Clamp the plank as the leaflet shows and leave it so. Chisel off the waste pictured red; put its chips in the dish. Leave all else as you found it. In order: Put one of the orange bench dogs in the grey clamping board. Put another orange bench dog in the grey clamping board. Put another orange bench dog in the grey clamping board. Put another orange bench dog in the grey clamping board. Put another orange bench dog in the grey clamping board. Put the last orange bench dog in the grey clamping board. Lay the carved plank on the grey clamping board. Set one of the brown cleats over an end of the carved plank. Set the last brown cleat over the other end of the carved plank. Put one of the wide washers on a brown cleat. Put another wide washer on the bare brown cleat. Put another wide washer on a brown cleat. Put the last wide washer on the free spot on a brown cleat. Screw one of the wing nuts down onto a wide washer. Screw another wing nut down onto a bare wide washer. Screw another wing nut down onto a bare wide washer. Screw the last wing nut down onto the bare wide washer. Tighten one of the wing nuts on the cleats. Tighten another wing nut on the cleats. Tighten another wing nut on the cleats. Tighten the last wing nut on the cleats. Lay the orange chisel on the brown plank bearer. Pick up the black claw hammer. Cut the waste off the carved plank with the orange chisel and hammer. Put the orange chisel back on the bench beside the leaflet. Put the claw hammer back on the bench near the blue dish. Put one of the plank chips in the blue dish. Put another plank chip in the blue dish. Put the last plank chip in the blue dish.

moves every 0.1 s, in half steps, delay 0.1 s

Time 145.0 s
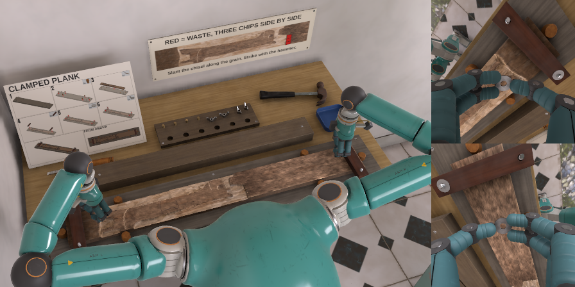C550 R599817504500600500503500400013t500482630i512512632m488512631e650762449 L403818443500600500416500554011t500517630i512489630m488488631e396761368

R581540466500504500500 L462536443
R558542474 L474536460
R536536486 L482528476
R518522495 L491516489500500500500
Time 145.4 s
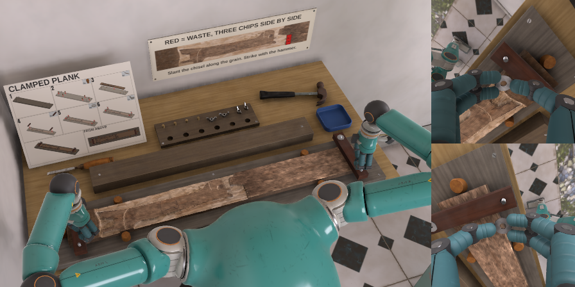C550 R612826498499600500501500400013t500482630i512512632m488512631e650761434 L396825433500600500416500554011t500517630i512489630m488488631e402759359

hold
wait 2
R500500500
L500500500
R503504499 L498504499
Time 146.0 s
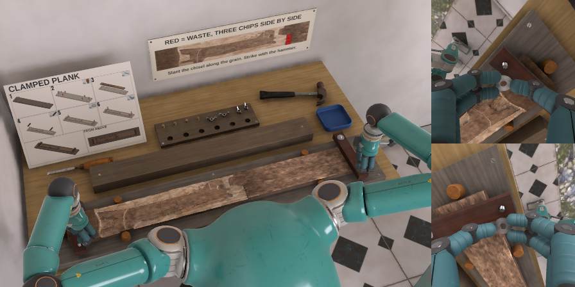C550 R613827498500600500501500400013t500482630i512512632m488512631e650761433 L396826433500600500416500554011t500517630i512489630m488488631e402759358

R504508501 L498508496
R504508501 L496508495
R504508501 L496508495
R504508501 L496510495
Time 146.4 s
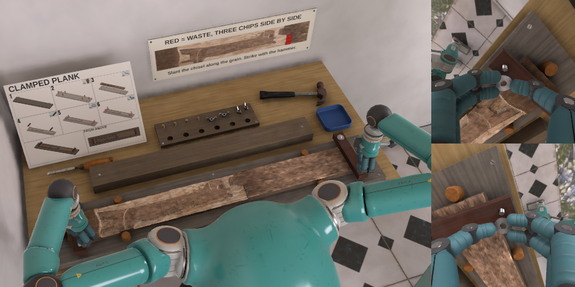C550 R614828498500600500501500400013t500482630i512512632m488512631e650761433 L395827432500600500416500554011t500517630i512489630m488488631e403759358

R504508501 L496510495
R504508501 L497508498
R506510502 L497508498
R506510502 L496508495
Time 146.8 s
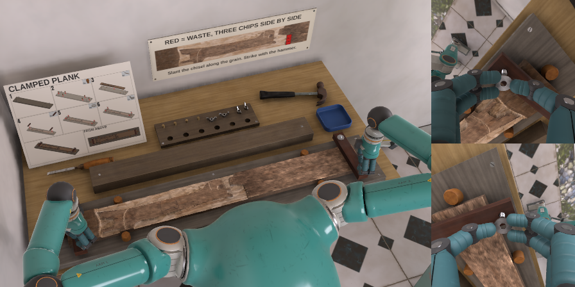C550 R615830498500600500501500400013t500482630i512512632m488512631e650760433 L395829431500600500416500554011t500517630i512489630m488488631e403759358

R504508501 L496508495
R504508498 L498508496
R503510499t500504498i500496498 L498510499
R502510501 L498510499
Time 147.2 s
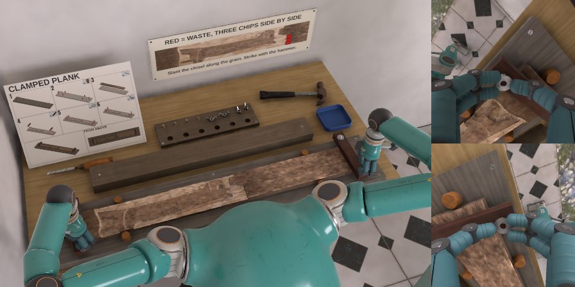C550 R616832498500600500501500400013t500482630i512512632m488512631e650760433 L394831430500600500416500554011t500517630i512489630m488488631e403759357

R500510500 L498510499
R500510500 L500510500
R500510500 L500510500
R500510500 L500510500
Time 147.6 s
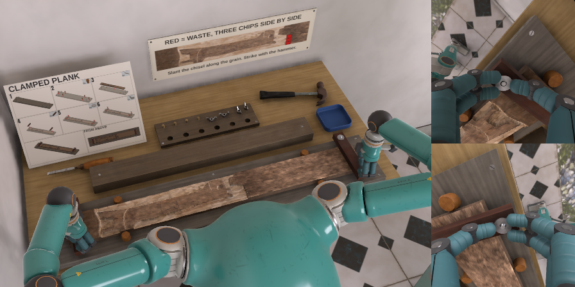C550 R616834498500600500501500400013t500482630i512512632m488512631e650760434 L394834430500600500416500554011t500517630i512489630m488488631e403759358

R500508500 L500510500
R500506500
R500502500
hold
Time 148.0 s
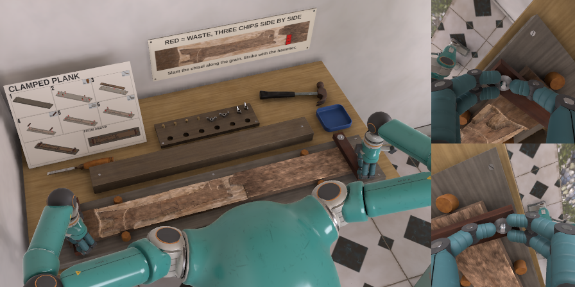C550 R616835498500600500501500400013t500482630i512512631m488512631e650760434 L394835430500600500416500554011t500517630i512489630m488488630e403759358

hold
Rt500503499i500498499m500498499 Lt500498499i500502499m500502499
Rt500501500i500499500m500499500 Lt500499500i500501500m500501500
Rt500499500i500501500m500501500 Lt500501500i500499500m500499500
Rt500497500i500503500m500503500 Lt500503500i500497500m500497500
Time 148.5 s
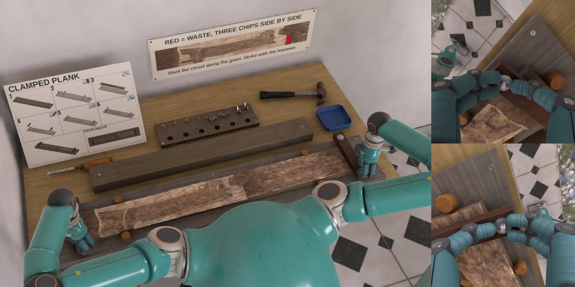C550 R616835498500600500501500400013t500482630i512512631m488512631e650760434 L394835430500600500416500554011t500517630i512489631m488488631e403759358

Rt500495500i500505500m500505500 Lt500504500i500496500m500496500
Rt500493500i500509500m500509500 Lt500507501i500492500m500492500
Rt500492500i500511500m500510500 Lt500508501i500491500m500492500
Ri500510500 Lt500508501
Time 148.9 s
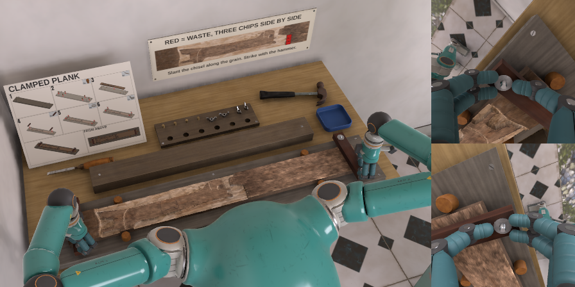C550 R616836498500600500501500400024t500477630i512518631m488518631e650760434 L394835430500600500416500554021t500521629i512483630m488483630e403759358

Rt500496500i500505500m500503500 L500502500
hold
R500492500t500501500i500498500 L500494500t500502500m500499500
R500472500t500502500 L500474500e501506496
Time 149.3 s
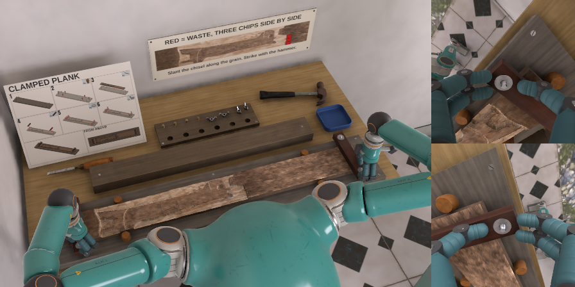C550 R616835498500600500501500400035t500472630i512525631m488523631e650760434 L394835430500600500416500554031t500527630i512478630m488479630e403758358

R500450500t500505500i500498500e502506489 L500452500t500497500e502508489
R498432499m500499500 L500434500t500496500
R498428499i500499500 L500430500t500496500
R500440500 L499442502
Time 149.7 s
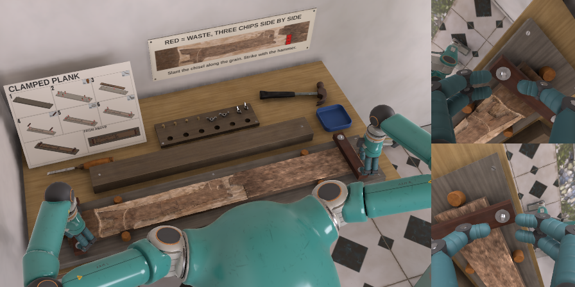C550 R616824498500600500501500400029t500476630i512523631m488522631e650761432 L394823430500600500416500554030t500525630i512478630m488478630e404759356

R500458500 L499460502
R500482500 L500482500
R500496500
hold
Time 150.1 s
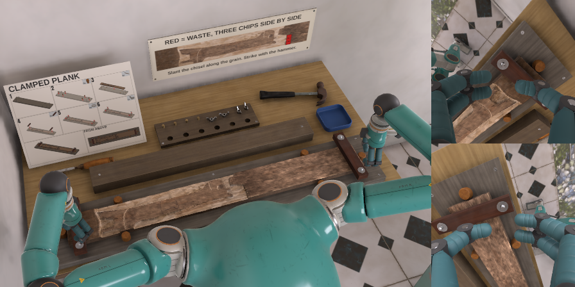C550 R616816498500600500501500400028t500477630i512522631m488522631e650760432 L394816430500600500416500554028t500524629i512478630m488478630e404759356

hold
Lt500501501i500499501m500499501
Lt500509509i500490509m500490509
Lt500524516i500472517m500472517
Lt500541515i500458515m500458515
Lt500541507i500463507m500463507
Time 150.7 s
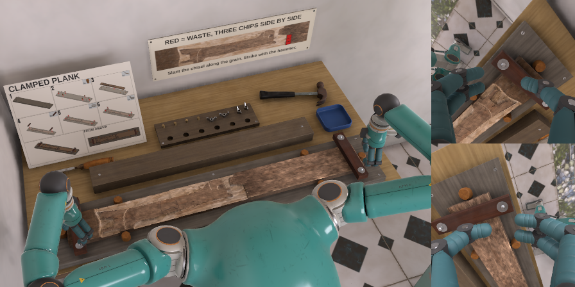C550 R616816498500600500501500400028t500477630i512522631m488522631e650760432 L394816430500600500416500554077t500546645i512452647m488452647e404759356

hold
Lt500514498i500487498m500487498
Lt500505499
hold
